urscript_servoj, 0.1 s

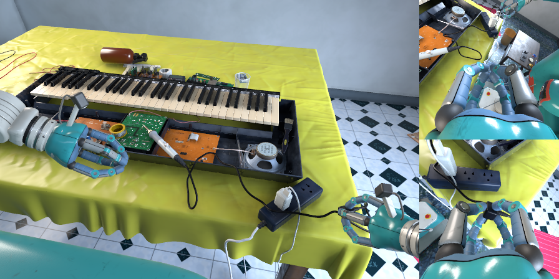R joints 124 132 -132 125 -58 30 -102, 408 -435 68, 66 46 -60, 23 -88 -42, 19, tips 0 -15 122, 16 0 122, 0 18 121, -16 0 121. L joints 58 46 -23 137 -97 68 -15, 361 38 178, 15 -85 -50, -34 -52 79, 8, tips 0 11 123, 10 0 123, 0 -10 123, -10 0 123. Torso joints 250. Camera 36 -194 559, 74 13 -66, 18 -98 2
servoj([2.1611, 2.3119, -2.3109, 2.1820, -1.0187, 0.5193, -1.7768]) # right
rq_move(216) # right
set_thumb([0.000, -0.015, 0.122]) # right
set_index([0.016, 0.000, 0.122]) # right
set_middle([0.000, 0.018, 0.121]) # right
set_ring([-0.016, 0.000, 0.121]) # right
servoj([1.0161, 0.7955, -0.4013, 2.3932, -1.6881, 1.1905, -0.2628]) # left
rq_move(240) # left
set_thumb([0.000, 0.011, 0.123]) # left
set_index([0.010, 0.000, 0.123]) # left
set_middle([0.000, -0.010, 0.123]) # left
set_ring([-0.010, 0.000, 0.123]) # left
set_torso([0.250])

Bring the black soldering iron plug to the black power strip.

servoj([2.2166, 2.3137, -2.4243, 2.1675, -0.9123, 0.4308, -1.9183]) # right
rq_move(245) # right
set_thumb([0.000, -0.008, 0.119]) # right
set_index([0.002, 0.005, 0.114]) # right
set_middle([0.000, 0.000, 0.112]) # right
set_ring([-0.005, 0.005, 0.115]) # right
servoj([1.0144, 0.7956, -0.4018, 2.3928, -1.6887, 1.1898, -0.2643]) # left
set_middle([0.000, -0.011, 0.123]) # left
